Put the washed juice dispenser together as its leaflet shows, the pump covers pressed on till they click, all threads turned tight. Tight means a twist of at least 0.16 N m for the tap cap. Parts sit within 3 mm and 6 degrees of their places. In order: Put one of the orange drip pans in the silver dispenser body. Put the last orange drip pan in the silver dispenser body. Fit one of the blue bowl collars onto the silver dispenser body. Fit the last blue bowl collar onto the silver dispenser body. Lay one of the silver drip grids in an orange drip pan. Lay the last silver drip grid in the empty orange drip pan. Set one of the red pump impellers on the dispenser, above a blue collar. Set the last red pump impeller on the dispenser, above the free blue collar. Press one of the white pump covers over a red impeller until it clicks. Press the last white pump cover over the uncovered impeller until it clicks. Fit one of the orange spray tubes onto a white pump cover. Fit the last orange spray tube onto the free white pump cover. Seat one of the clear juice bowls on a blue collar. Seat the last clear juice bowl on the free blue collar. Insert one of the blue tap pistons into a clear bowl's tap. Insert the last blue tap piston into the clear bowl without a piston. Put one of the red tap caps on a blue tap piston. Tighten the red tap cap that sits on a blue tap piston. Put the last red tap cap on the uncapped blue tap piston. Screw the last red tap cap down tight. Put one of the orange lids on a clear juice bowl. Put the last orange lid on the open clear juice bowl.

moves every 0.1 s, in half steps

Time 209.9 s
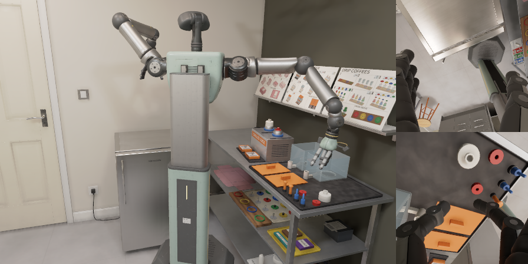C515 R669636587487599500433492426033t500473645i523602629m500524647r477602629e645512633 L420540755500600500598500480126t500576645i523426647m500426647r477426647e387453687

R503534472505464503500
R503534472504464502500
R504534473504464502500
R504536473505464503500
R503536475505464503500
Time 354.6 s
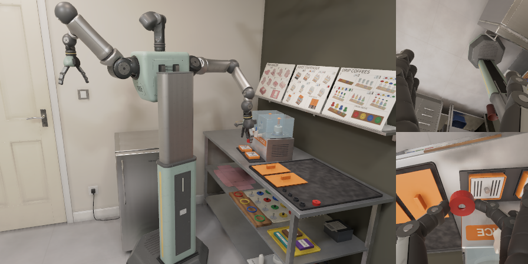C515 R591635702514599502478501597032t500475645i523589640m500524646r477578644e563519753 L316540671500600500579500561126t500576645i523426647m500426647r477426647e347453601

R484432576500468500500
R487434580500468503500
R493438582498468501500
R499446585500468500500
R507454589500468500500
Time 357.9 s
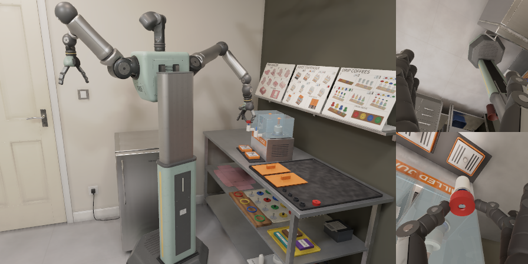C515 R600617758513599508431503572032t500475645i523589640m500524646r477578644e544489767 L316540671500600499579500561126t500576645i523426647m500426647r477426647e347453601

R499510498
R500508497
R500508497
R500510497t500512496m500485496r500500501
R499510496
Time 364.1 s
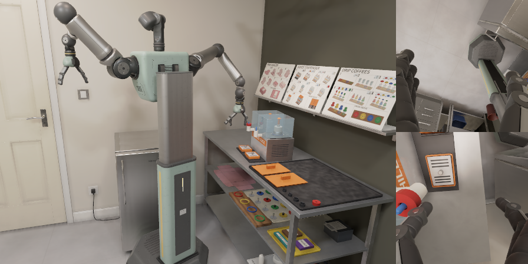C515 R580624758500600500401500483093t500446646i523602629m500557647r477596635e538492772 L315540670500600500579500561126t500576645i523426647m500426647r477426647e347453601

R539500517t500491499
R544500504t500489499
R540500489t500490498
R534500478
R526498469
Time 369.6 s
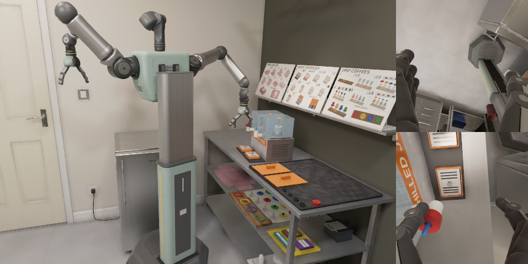C515 R587625750500600500401500483098t500441645i523602629m500557647r477596635e542496771 L316540671500600500579500561126t500576645i523426647m500426647r477426647e347453601

hold
hold
Rt500504501
hold
Rt500503500
R490500503t500502500
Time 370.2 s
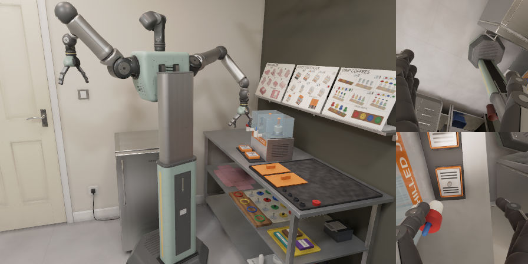C515 R587625750500600500401500483097t500442645i523602629m500557647r477596635e542496771 L316540670500600500579500561126t500576645i523426647m500426647r477426647e347453601

R475500507
R467500513
R470500526t500502500
R480498536
R493500546t500498500
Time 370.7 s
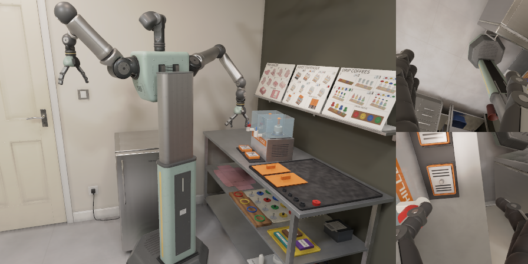C515 R580625753500600500401500484093t500446645i523602629m500557647r477596635e539493772 L316540670500600500579500561126t500576645i523426647m500426647r477426647e347453601

R511502540t500495500
R523502533t500494500
R533500519t500493499
R542498508t500491499
R537498499t500490498
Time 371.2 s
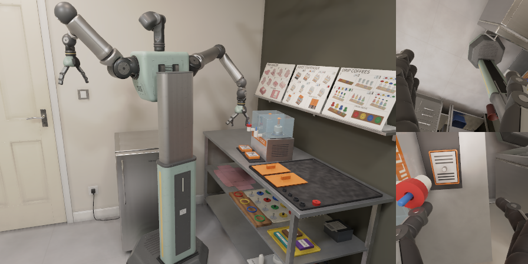C515 R584625761499600500402499482094t500446646i523602629m500557647r477596635e540493771 L316540671500600500579500561126t500576645i523426647m500426647r477426647e347453601

Rt500490498
Rt500491498
hold
hold
hold
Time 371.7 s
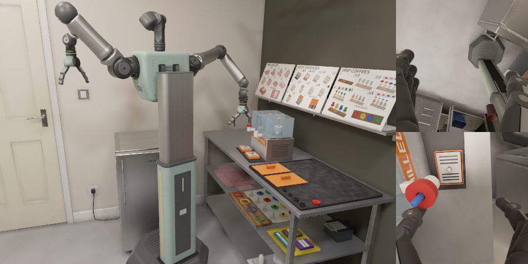C515 R587625761499600500402499481102t500437644i523602629m500557647r477596635e541494771 L316540671500600499579500561126t500576645i523426647m500426647r477426647e347453601

R507498492t500499500
R510498490
R513498487t500501500
R514498486t500501500
R512498486t500502500
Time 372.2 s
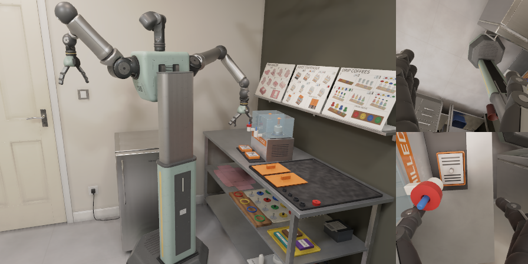C515 R589625760499600500402499481103t500437644i523602629m500557647r477596635e542495770 L316540671500600499579500561126t500576645i523426647m500426647r477426647e347453601

R510498484t500503500
R509498485t500504501
R506498482t500504501
R505498481t500504501
R505498478t500505501
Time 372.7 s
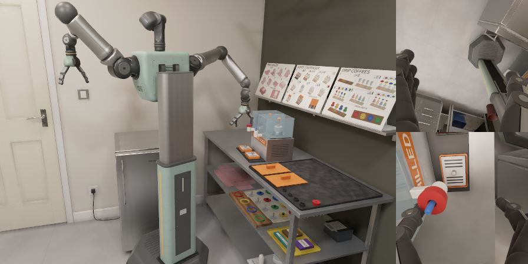C515 R590625759500600500402500481102t500437644i523602629m500557647r477596635e543496770 L316540671500600499579500561126t500576645i523426647m500426647r477426647e347453601

R504498476
R499498480t500506501
R498498484
R496498485t500506501
R494498487
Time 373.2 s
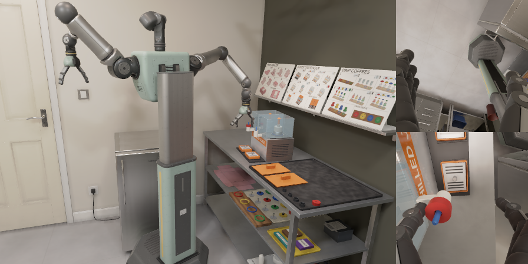C515 R591625754500600500402500482100t500439645i523602629m500557647r477596635e544496769 L316540671500600500579500561126t500576645i523426647m500426647r477426647e347453601

R493498485
R490498485
R489498486t500507501
R487498487t500508501
R486498488t500509501e494502505
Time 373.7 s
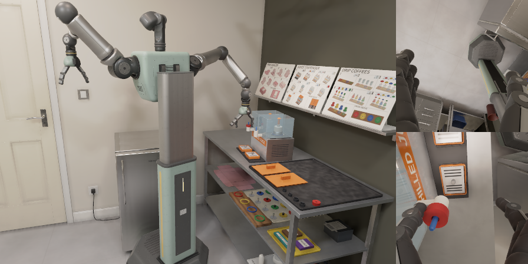C515 R590625752500600500402500482102t500438644i523602629m500557647r477596635e544496769 L317540671500600500579500561126t500576645i523426647m500426647r477426647e347453601

R485498491
R501498502t500510501
Rt500507501
hold
Rt500502501
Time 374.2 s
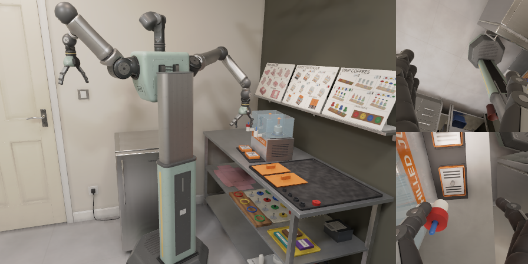C515 R589625751500600500401500483094t500445645i523602629m500557647r477596635e544497770 L316540671500600500579500561126t500576645i523426647m500426647r477426647e347453601

Rt500501500
Rt500499500
R500500500t500501500m500499500r500507494
R508500494t500503499m500495499
R515498490500500500500t500507499m500492499
R517498489500506500500t500509500m500489500
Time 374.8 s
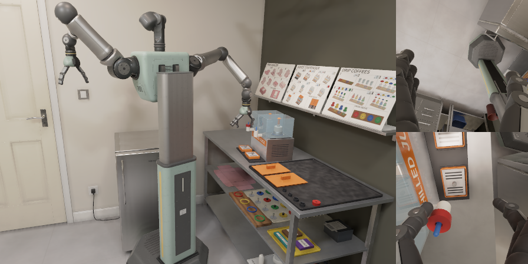C515 R591625750500600500401500483088t500447645i523602629m500553646r477600631e545497769 L316540671500600499579500561126t500576645i523426647m500426647r477426647e347453601

R515498493500512500500t500508500m500489500
R511498501500520500500t500506500m500488500
R506498508500526500500t500505500m500488500
R504498512500532500500t500505500m500489500
R506496513500536500500t500506500m500495500
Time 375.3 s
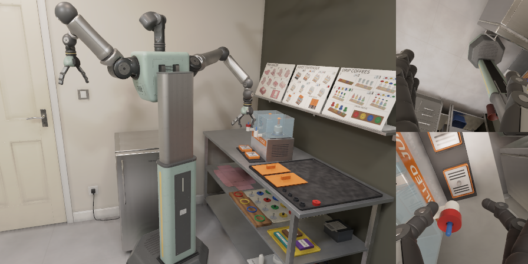C515 R594625752499600500400500504064t500456645i523602629m500537646r477601631e546497768 L316540671500600499579500561126t500576645i523426647m500426647r477426647e347453601

R507496512500538500500t500508500m500496500
R509498511500538500500t500504500
R511498507500538500500t500505500
R511498507500538500500t500501500
R511498507500538500500t500504499i500499501m500494499r500501499
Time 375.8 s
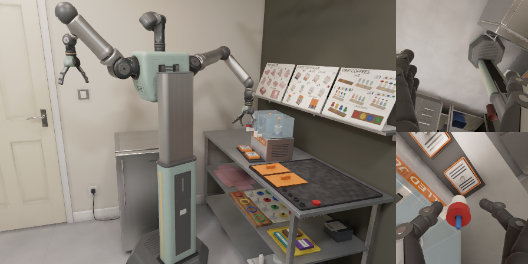C515 R596625755499600500409499542053t500462645i523602629m500533647r477601631e547496766 L316540671500600499579500561126t500576645i523426647m500426647r477426647e347453601

R511498507500536500500t500508499i500495504m500487498r500498502
R512498506500536500500t500512498i500494505m500483496r500494505
R512498506500538500500t500501500i500501499m500504501r500503497
R512498506500538500500r500504497
R511496504502532499500m500513502
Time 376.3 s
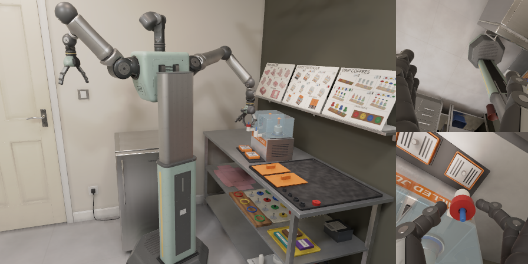C515 R599625758499600500430499571044t500467645i523601631m500530646r477602630e550496764 L316540671500600499579500561126t500576645i523426647m500426647r477426647e347453601

R505498503500524500500m500506501
R501498502500516500500m500502500
R500498500
Rr500502498
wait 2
Rt500502500m500497500r500502498
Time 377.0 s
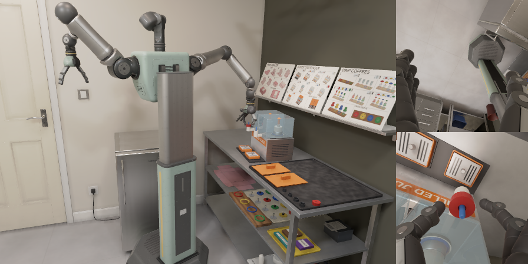C515 R600625759500600500437499578050t500466645i523602630m500533647r477601631e550495764 L316540671500600499579500561126t500576645i523426647m500426647r477426647e347453601

Rt500505500m500495500
Rm500495500
Rt500505500m500495500r500502498
Rt500505500m500495500
Rt500505500m500495500
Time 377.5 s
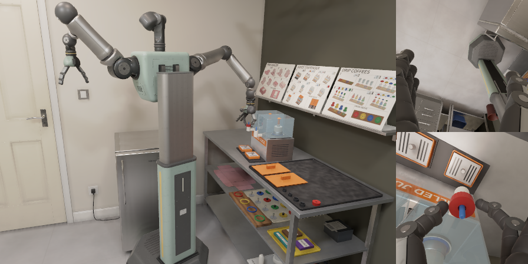C515 R600625759500600500437499578037t500472645i523602630m500527647r477600631e550495764 L316540671500600499579500561126t500576645i523426647m500426647r477426647e347453601

Rt500505500m500495500
Rt500502500m500495500
Rt500506498i500499501m500490497r500502498
Rt500514495i500495505m500477491r500499501
Rt500523491i500494505m500466484r500496503
Ri500494505m500466484r500493505
Rt500523491i500494505r500493505
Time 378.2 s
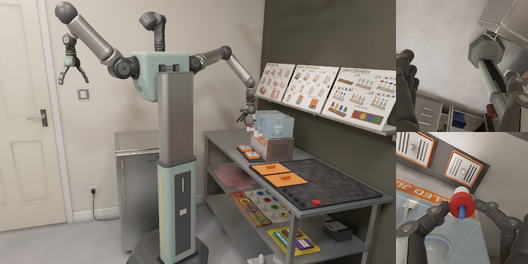C515 R600625759499600500437499578031t500475644i523598633m500523646r477597634e550495764 L316540671500600499579500561126t500576645i523426647m500426647r477426647e347453601

Ri500494505r500493505
Ri500493505r500493504
Rr500493504
Rr500493504
Ri500497502r500493504
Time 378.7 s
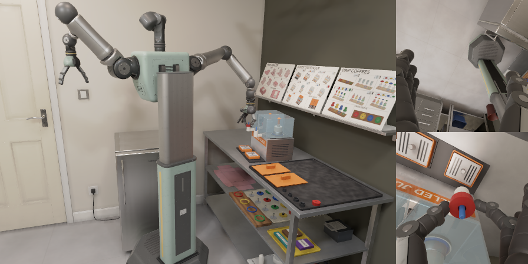C515 R600625759499600500437499578031t500475644i523589640m500523646r477587641e550495764 L316540671500600499579500561126t500576645i523426647m500426647r477426647e347453601

Ri500497502r500493504
R499496496
hold
hold
R499496496500508500500
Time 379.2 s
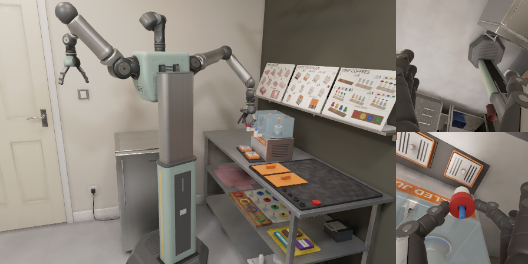C515 R600625758499600500437499578031t500475644i523586642m500523646r477579645e550495764 L316540671500600499579500561126t500576645i523426647m500426647r477426647e347453601

R499496496500518500500
R501496494500520500500
R501496494499520498500
R501496494499522498500
R501496494500522500500
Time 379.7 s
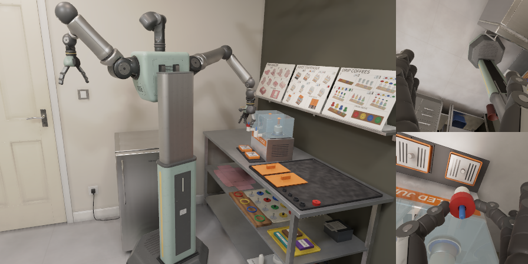C515 R600625758500600500450500587030t500475644i523586642m500523646r477579645e550494763 L316540671500600499579500561126t500576645i523426647m500426647r477426647e347453601

R499496493500520500500
R499496493500520500500
R499496496500516500500
R500496497500512500500
R500496497500508500500
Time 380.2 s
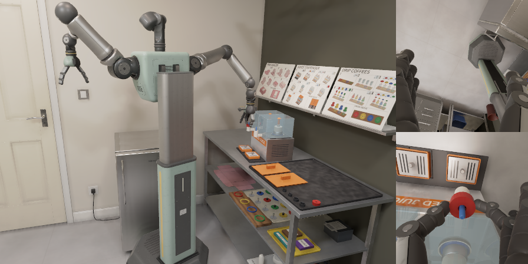C515 R600625758500600500465500594030t500475644i523586642m500524646r477579645e551494762 L316540671500600499579500561126t500576645i523426647m500426647r477426647e347453601

R499496496500508500500
R501496494500508500500
R501496494500508500500
R499498496499508498500
R500498497499510498500
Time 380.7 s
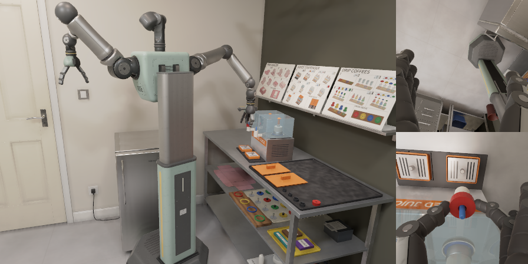C515 R600625758500600500471500596030t500475644i523586642m500524646r477579645e551494762 L316540671500600499579500561126t500576645i523426647m500426647r477426647e347453601

R500496497500510500500
R499496496500508500500
R499496496500508500500
R500496497500510500500e498502504
R500496497500510500500
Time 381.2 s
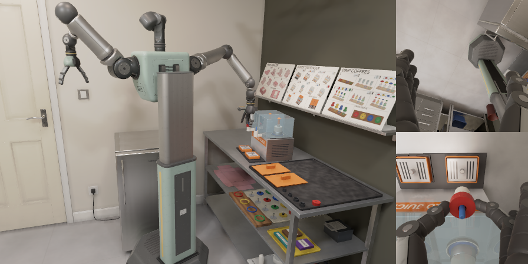C515 R600625758500600500477500597030t500475644i523586642m500524646r477579645e551494762 L316540671500600500579500561126t500576645i523426647m500426647r477426647e347453601

R499498496502508499500
R499498496502508499500
R499496496500508500500
R500498497500498500500
hold
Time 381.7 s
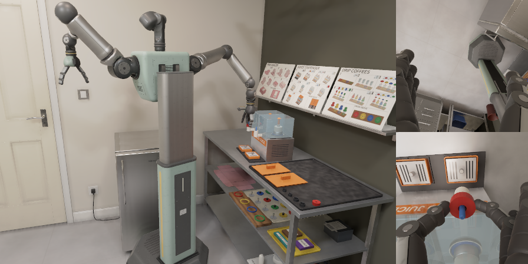C515 R600625758500600501480499598030t500475644i523586642m500524646r477579645e551494762 L316540671500600499579500561126t500576645i523426647m500426647r477426647e347453601

hold
hold
hold
R498496497
R496496498
hold
